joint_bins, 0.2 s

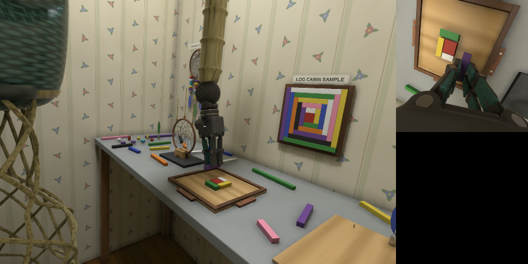R joints 117 1 -3 121 -93 -12 109, 533 -301 65, -7 -24 -97, 29 92 -25, 15. Torso joints 777. Camera -91 -620 289, 83 52 -18, 54 -84 8

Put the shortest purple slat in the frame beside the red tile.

126 143 134 136 85 112 165 0 128
